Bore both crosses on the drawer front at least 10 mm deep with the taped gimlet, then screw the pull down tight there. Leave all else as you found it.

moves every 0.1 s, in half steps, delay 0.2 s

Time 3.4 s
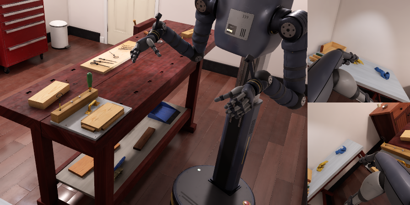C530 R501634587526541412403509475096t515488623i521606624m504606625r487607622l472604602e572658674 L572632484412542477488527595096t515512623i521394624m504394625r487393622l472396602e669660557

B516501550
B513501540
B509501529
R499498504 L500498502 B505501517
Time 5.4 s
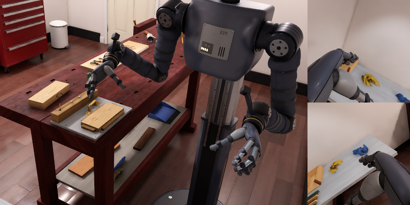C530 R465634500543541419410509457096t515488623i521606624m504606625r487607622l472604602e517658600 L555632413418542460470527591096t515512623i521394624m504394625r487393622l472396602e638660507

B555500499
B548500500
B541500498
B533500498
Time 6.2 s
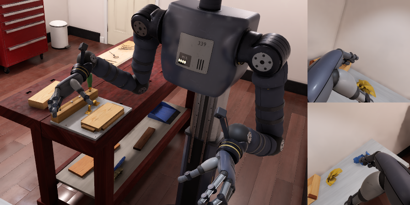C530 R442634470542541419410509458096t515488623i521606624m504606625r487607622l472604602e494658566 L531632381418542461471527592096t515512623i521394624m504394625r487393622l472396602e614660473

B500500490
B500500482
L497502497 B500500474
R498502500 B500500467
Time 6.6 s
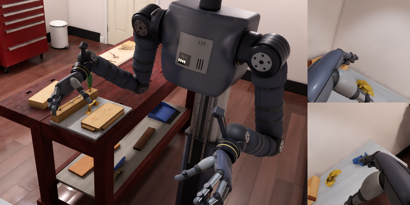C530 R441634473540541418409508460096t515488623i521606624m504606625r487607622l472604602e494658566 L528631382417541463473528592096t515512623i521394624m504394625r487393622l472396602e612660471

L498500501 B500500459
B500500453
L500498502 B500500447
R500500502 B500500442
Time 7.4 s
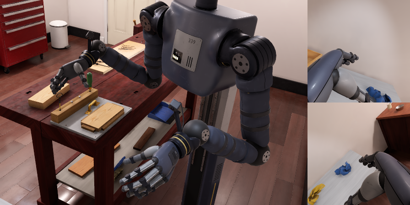C530 R432634508515541410401509488096t515488623i521606624m504606625r487607622l472604602e509658582 L489632396410542488500528596096t515512623i521394624m504394625r487393622l472396602e597660458

L500500502 B500500421
B500500419
B500500417
B501500416
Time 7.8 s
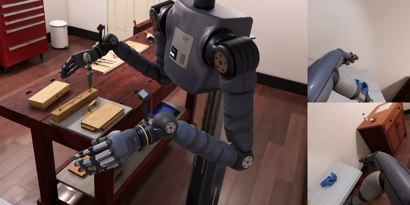C530 R433634537494541409401509511096t515488623i521606624m504606625r487607622l472604602e524658591 L462632415410542509522528594096t515512623i521394624m504394625r487393622l472396602e581660451

B501500415
B500500416
B500500417
B500500418
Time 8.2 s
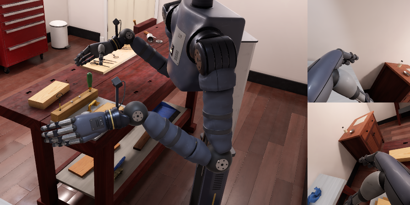C530 R441634568471541413407509535096t515488623i521606624m504606625r487607622l472604602e542658597 L438632442415542532545528585096t515512623i521394624m504394625r487393622l472396602e563660447

B500500420
B500500423
B500500427
B500500432
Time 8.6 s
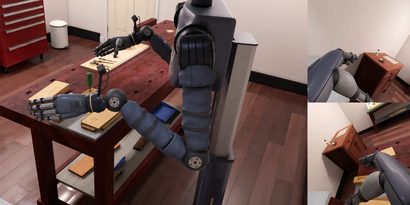C530 R456634595451541423418509557096t515488623i521606624m504606625r487607622l472604602e562658598 L423632473425542551564528571096t515512623i521394624m504394625r487393622l472396602e544660448

B500500437
B500500442
L500500498 B500500447
B500500453
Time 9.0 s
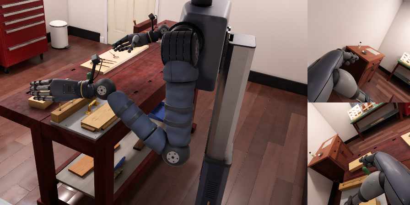C530 R472634613436541434431509572096t515488623i521606624m504606625r487607622l472604602e577658595 L416632501437542565577528557096t515512623i521394624m504394625r487393622l472396602e529660452

B501500459
L500500498 B501500466
R498500500 B500500473
B500500481
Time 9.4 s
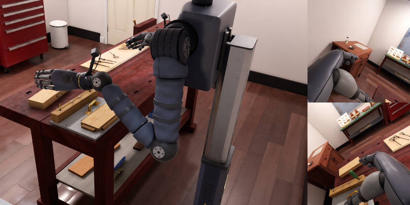C530 R486634624428541444442509581096t515488623i521606624m504606625r487607622l472604602e588658591 L415632520446542573584528546096t515512623i521394624m504394625r487393622l472396602e520660456

R499498498 B500500488
L501500496
L499500498
hold
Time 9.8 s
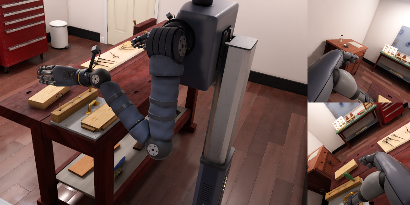C530 R491634628425541448446509584096t515488623i521606624m504606625r487607622l472604602e592658589 L415632528450542576587528542096t515512623i521394624m504394625r487393622l472396602e515660459

hold
R500500500
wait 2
R471524493520492494500t500505501i500495501m500495500r500495500l500497502 L505510532483512502500t500496501i500505501m500505500r500505500l500503502
R440552486542484489500t500509501i500491501m500491500r500491500l500494504 L512522564464526504500t500491501i500509501m500509500r500509500l500507504
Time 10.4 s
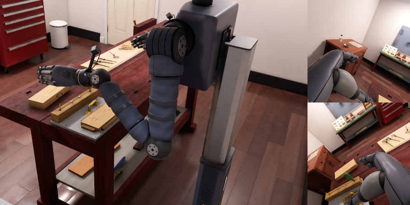C530 R491634627425541447446509584096t515488623i521606624m504606625r487607622l472604602e592658589 L415632527450542576587528542096t515512623i521394624m504394625r487393622l472396602e515660458

R420576475561476483500t500511501i500487501m500488500r500488500l500491504 L515536584447536506500t500490501i500513501m500512500r500512500l500509504
R414594466574470480500t500513500i500488500m500488500r500488500l501492504 L520548589436544510500t500487500i500512500m500512500r500512500l501509504
R425602454583462480500t500512500i500489500m500488500r500488500l501494503 L525558576429546512500t500488500i500511500m500512500r500512500l501508503
R443604446586458483500t500512500i500489500m500488500r500488500l500489503 L528564556427546514500t500488500i500511500m500512500r500512500l500512502e397460476
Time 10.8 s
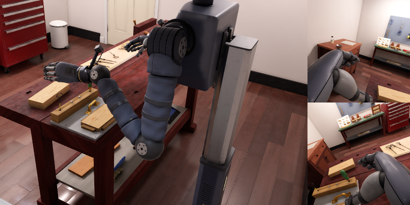C530 R481645625434559453437491577085t515497624i521596626m504598625r488598622l472598606e588659593 L418637538461558572591537519085t515504624i521404626m504402625r488402622l472402606e505659455

R464598444581456486500t500513500i500489500m500488500r500488500l500490502 L525564533429542514500t500487500i500511500m500512500r500512500l500516501e408458481
R479588450573458488500t500505500i500496500m500495500r500495500l500495500 L520560513435536514500t500488500i500511500m500512500r500512500l500513500
R491572461560464491500t500503500i500495500m500495500r500495500l500502499 L512548503448528511500t500490500i500512500m500512500r500512500l500512500
R497554470542472495500t500503500i500495500m500495500r500495500l499504498 L505536497461522507500t500491500i500511500m500511500r500511500l500506500
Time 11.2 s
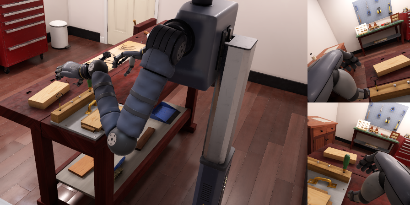C530 R468668615454587483416463540055t515512624i521581626m504582625r488582622l473584611e586658598 L423651550473586543584543468056t515489624i521419626m504418625r488417622l472418609e484651451

R502530484521484497500l499504498 L503518497479512503500t500492500i500506500m500505500r500505500l500505500
Rt500504500i500494500m500495500r500495500l499504498 L502506499t500497500i500503500m500504500r500503500
R500500498500500500500t500504500i500494500m500495500r500495500l499504498 Lt500497500
R500498500t500504500i500494500m500495500r500495500l499508498 Lt500494498i500505499m500503499
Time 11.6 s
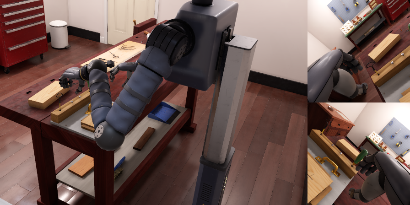C530 R467680609460591504409459508044t515516624i521575626m504576625r488576622l473582611e587657602 L425660549473594521575534443031t515477625i521432626m504431625r488431622l472428609e475647450

Rt500504500i500494500m500495500r500495500 Lt500499500i500501500m500501500r500501500
Rt500504500i500494500m500495500r500495500 Lt500500501i500499500
Rt500504500i500494500m500495500r500495500 Lt500502501m500499500
Rt500504500i500494500m500495500r500495500 Li500499500
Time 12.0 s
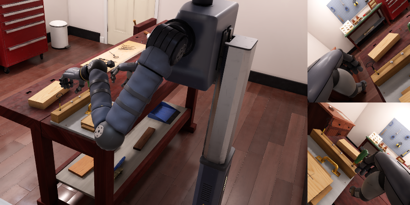C530 R467679609460591504409459508033t515521624i521568626m504570625r488570622l473588610e587657602 L425660549473594521575534443023t515472624i521435625m504433625r488432622l472430609e476647450

Rt500504500i500494500m500495500r500495500
Rt500504500i500494500m500495500r500495500
Rt500504500i500495500m500495500r500495500
Rt500505500m500495500r500495500
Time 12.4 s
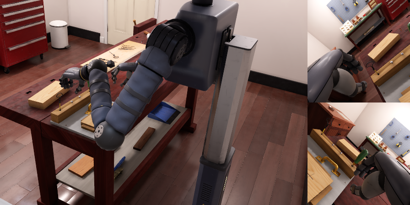C530 R467679609460591504409459508022t515525625i521561626m504564625r488564622l472590609e587657602 L425660549473594521575534443026t515474625i521433625m504433625r488432622l472430609e476647450

Rt500505500m500495500r500495500
Rt500504500
Rt500505500
Rt500505500
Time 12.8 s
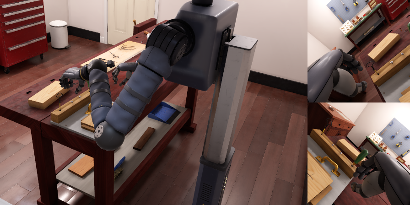C530 R467679609460591504409459508011t515531625i521556626m504558626r488558622l472590609e587657602 L425660549473594521575534443026t515474625i521433625m504433625r488432622l472430609e476647450

Rt499505500
R501506488t500503499i500497499m500499499 L487504511497498495500
R502514472t501510496i500494497m500497498 L467510529491496488500
R503522453t500501500i500500499m499500500l499473501 L444514548486492480500
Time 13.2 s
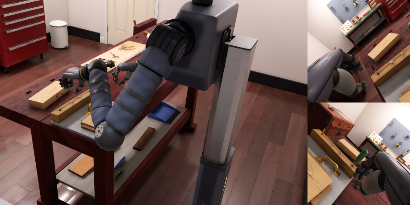C530 R467679609460591504409459508004t515536625i521556626m504556625r488556622l472590609e587657602 L425660549473594521575534443026t515474625i521433625m504433625r488432622l472430609e476647450

R501528441500502498500i500503501m500501501 L428520563482488473500
R502532431l501476499 L424522569482488471500
R503532427500502498500i500501501l502490498e504506437 L430522564484490474500
R505532425500502498500e506502456 L453526544488492481500
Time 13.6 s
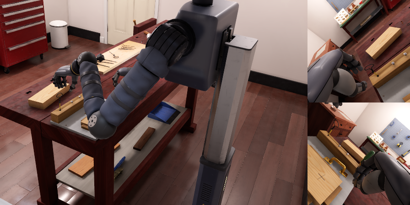C530 R468684600460592504409460509000t515539624i521554625m504555625r488556622l471568611e588659593 L414663558486598510582518446026t515474625i521433625m504433625r488432622l472430609e466646467

R507532426499502498500e506500466 L479534522494496492500
R506532430499502498500l500499500e504500472 L495530505498498500500
R505528433e501500478 L499514498
R502524445e499500485 L499502498500500500500
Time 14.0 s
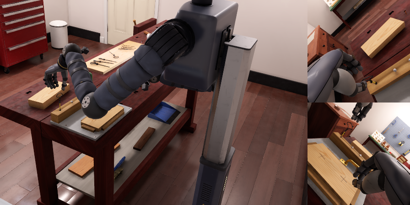C530 R468691585462592504408462510002t515538624i521556626m504555625r488556622l473559609e589660582 L404669568500600500586500449026t515474625i521433625m504433625r488432622l472430609e459641485

R501518459500502500500e497500493
R502512476e498500500 L500500502
R500504490e498502501
Re500502502
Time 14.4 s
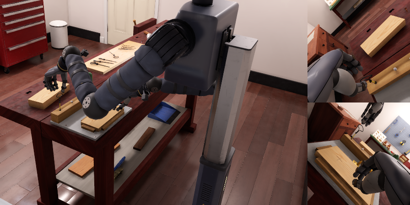C530 R469696572462593505408462512002t515538624i521556626m504555625r488556622l472558609e589660578 L404671568500600500586500450026t515474625i521433625m504433625r488432622l472430609e460641485

hold
hold
L498510500500496500500
L496524501500490500500t500498500i500501500r500501500l500501500
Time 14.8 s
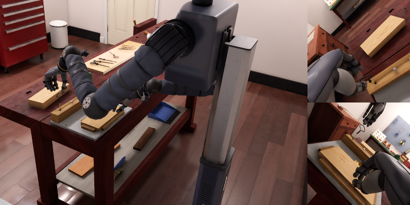C530 R469697571462593505408462512002t515538624i521556626m504555625r488556622l472558609e589660578 L404671568500600500586500450026t515474625i521433625m504433625r488432622l472430609e460641485

L498532501500490500500t500497499r500503500l500503500
L498528500t500492498i500504499m500501500r500505500l500505500
L500518498t500495500i500505500m500504500r500505500l500505500
L500508500r500505500l500505500
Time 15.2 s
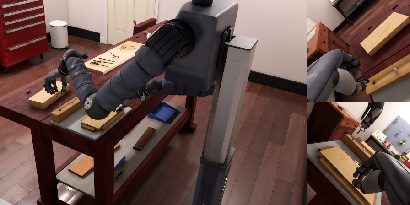C530 R469697571462593505408462512002t515538624i521556626m504555625r488556622l472558609e589660578 L404676568500600500589500454024t515472624i521434625m504433625r488434622l472432609e461643486

L500502500i500504500m500504500r500505500l500505500
Lt500497500i500505500m500504500r500505500l500505500
Lt500496500i500505500m500504500r500505500l500505500
Lt500496500i500505500m500504500r500505500l500505500
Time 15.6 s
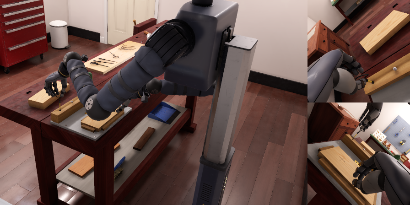C530 R469697571462593505408462512002t515538624i521556626m504555625r488556622l472558609e589660578 L403678568500600500589500454014t515468624i521439625m504437625r488441622l472438609e462643486

Lt500496500i500505500m500504500r500505500l500505500
Lt500496500i500505500m500504500r500505500l501505500
Lt500496500i500505500m500504500
Lt500496500m500505500
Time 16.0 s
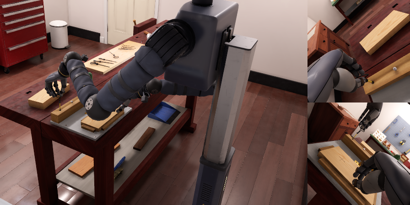C530 R469697571462593505408462512002t515538624i521556626m504555625r488556622l472558609e589660578 L403678568500600500589500454004t515463624i521445626m504442625r488447622l472444609e462643486

Lt500496500m500505500l500501500
Lt500498499m500499500
Lt500493497i500506498m500500499r500504500l500502500
Lt501488496i499509497m500501499l500504500
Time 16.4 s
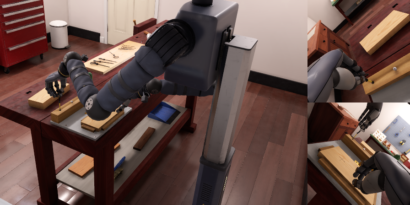C530 R469697571462593505408462512002t515538624i521556626m504555625r488556622l472558609e589660578 L403678568500600500589500454000t515460625i521448626m504448625r488449622l473447609e462643486

Lt501486495i499509497m500503499
R490504500 L500482500t501491497i499507497
R473506500e469506519 L500454502
R465510500e459508534 L510440500501496502500t502491497
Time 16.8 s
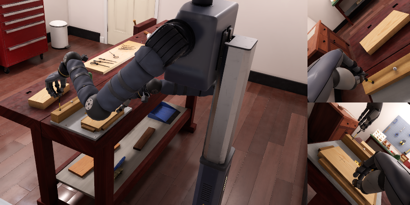C530 R469697571462593505408462512002t515538624i521556626m504555625r488556622l472558609e589660578 L403678568500600500589500454000t514457624i521449626m504447625r488453622l472451609e462643486

R467514501e462508532 L529444499501492504500t503488496i499505498
R478518499e473506520 L561464494502484509500t503487496e517516490
R490518500e486502507 L591492486503476513500t504486495e541534483
R500518500e496500499 L609512482503470515500t504485494i500505498m500502499e561546485
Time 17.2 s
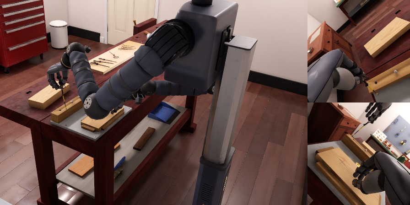C530 R462700571462593505408462512002t515538624i521556626m504555625r488556622l472558609e582661583 L407666568497600501591503458000t513458624i521452625m504448624r488453622l472451609e461642486

R502514499e499500496 L615516482504468517500e569546494
R502514500e499500496 L610518485504470517500i500506497e568542497
Rt501496501e499500496 L601520489503472515500e565536503
L584518491502476511500e556526507
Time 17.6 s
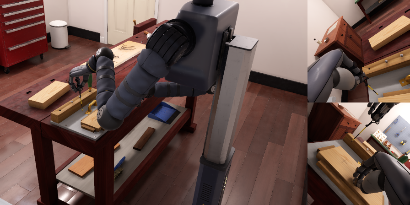C530 R462702571462592505408462512000t514542623i521556626m504555625r488556622l472558609e580661584 L430667564484599502597516479000t513458624i521452625m504448624r488453622l472451609e472651483

Rt501493502 L565512493502482509500e543520508
R498510501500500498500 L540508495501488506500t505485495e528512504
Rt500492503
Rt500491503 Lt505487496i499504498
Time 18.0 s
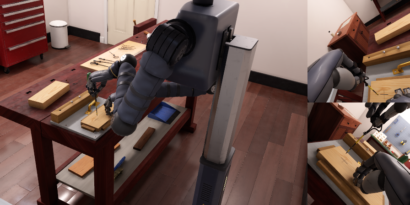C530 R462702571462592505408462512000t515542623i521556626m504555625r488556622l472558609e580661584 L447670562476597501597524495000t513458624i522452625m504448624r488453622l472451609e484657483

Rt500490503 L498502501
Lt505489497i499503499m500501500
Rt501490503 L498506500504500501500t506489496
Rt501489503 L496516499509500504500
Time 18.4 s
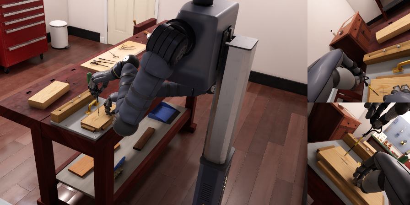C530 R461702571462592505408462512000t515541624i521556626m504555625r488556622l472558609e580661584 L448670562475597501597525496000t513458624i521452625m504448624r488453622l472451609e485657484

L494522499512502509500t505489496i499506498m500502499
R500512500t500488502 L494524499514502509500
Rt500487502 L496518499511502507500i499507497
hold
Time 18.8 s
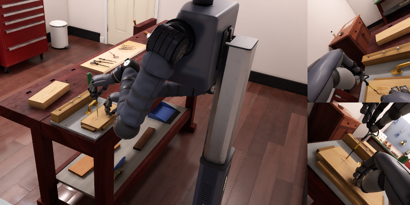C530 R461702571462592505408462512000t515541624i521556626m504555625r488556622l472558609e580661584 L447674562471595508596529497000t515457624i521450626m504448625r488453622l472451609e487658480

Rt501487503 Lt501490497
Rt501487503 L500500502
hold
Rt501486503
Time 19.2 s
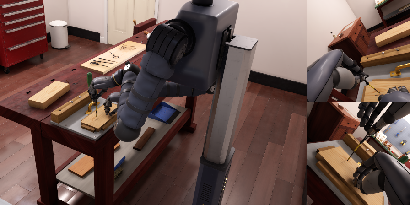C530 R461702571462592505408462512001t515540624i521556626m504555625r488556622l472558609e580661584 L447675562469594511595531498000t514456624i521450625m504448624r488453622l472451609e488658477

hold
L499502494
Rt501486503 L500502490
L500502492
Rt501485503
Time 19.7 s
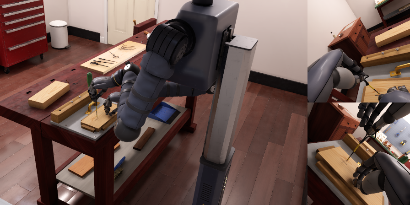C530 R461702571462592505408462512001t515539624i521556626m504555625r488556622l472558609e580661584 L447675561469594511595531498000t514456624i521450625m504448625r488453622l472451609e488658477

hold
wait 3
Rt500485504
L498500501
Rt500484504
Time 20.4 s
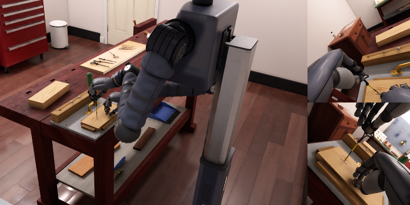C530 R461702571462592505408462512001t515539624i521556626m504555625r488556622l472558609e580661584 L447676560469594511595531498000t514456624i521450625m504448625r488453622l472451609e488658476

Rt501484503
Rt501484502 L498500500
hold
hold
hold
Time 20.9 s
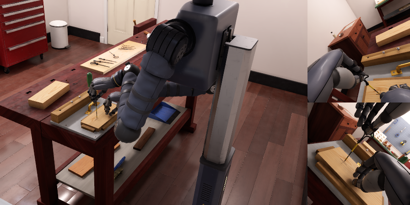C530 R461701571462592505408461512001t515539625i521556626m504555625r488556622l472558609e580661584 L447675560469594511595531498000t514456624i521450625m504448625r488453622l472451609e488658476

L498504500
L498508500
L498512500
L500514500
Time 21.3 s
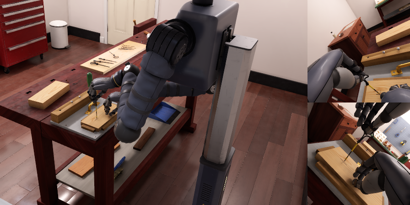C530 R461702571462592505408461512002t515539624i521556626m504555625r488556622l472558609e580661584 L447676560469594511595531498000t514456624i521450625m504448625r488453622l472451609e488658476

L500512500
Lt503490496i499509497m501503499
Lt503489496m501504499
Lt503488495i498511496
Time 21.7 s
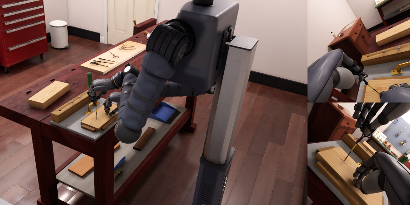C530 R461702571462592505408461512001t515539624i521556626m504555625r488556622l472558609e580661584 L447677560469594511595532498000t513455624i521449626m504447625r488453622l472451609e488658475

L500510502499508498500m500505498
L499510506494546490500e460482450
L500510510490586483500e422456412
L499510506486606482500i500510496e400430401
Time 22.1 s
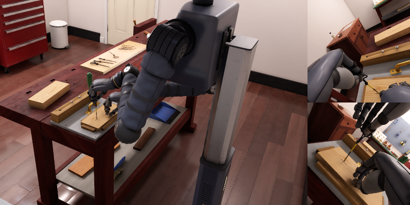C530 R461702571462592505409461512001t515539624i521556626m504555625r488556622l472558609e580661584 L447677561471595512595531492000t512455623i520450626m504447625r488453622l472451609e488658475

L498510500483608484500r500499500e394412416
L499510498482602488500e399406442
L499508498481596492500
Rt501486502 L498508500481594494500r499498501
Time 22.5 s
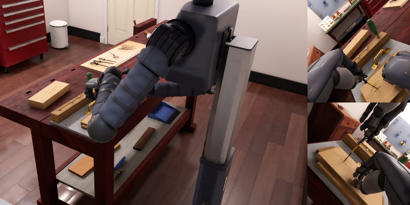C530 R461702571462592505408461512002t515538624i521556626m504555625r488556622l472558609e580661584 L448677562492599515565516426000t512455623i521451625m504447625r488454621l473451609e468645457

L496508499480592497500
L497508497484592500500
L497508495489590502500
Rt501487503 L497506495496588499500
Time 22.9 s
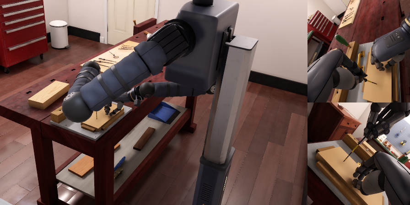C530 R461702571462592505408461512002t515538623i521556626m504555625r488556622l472558609e580662584 L448677561499600503503503400000t512456624i521452625m504447625r487454621l473451609e450626456

L497506497499592498500
L497506497499600498500
L496506499498606500500
Rt501488504 L496506499500610500500
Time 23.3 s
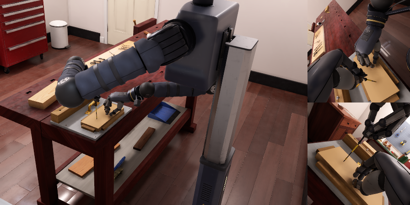C530 R461702571462592505408461512002t515538623i521556626m504555625r488556622l472558609e580662584 L447678561500600500440500420000t512457624i521452625m504447625r487453621l473451609e443619465

L496506499500612500500e492482607
L496506501498612500500
L495506503498612500500t504486495e503468610
Rt501487502 L495506503498614500500
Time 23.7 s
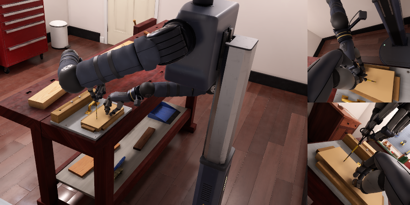C530 R461702571462592505408461512001t515539625i521556626m504555625r488556622l472558609e580662584 L447678560500600501401500488000t512457624i521452625m504447625r487453622l473451609e441617484

L494504501498592501500
L498500501498548501500
L498498500500516500500
hold
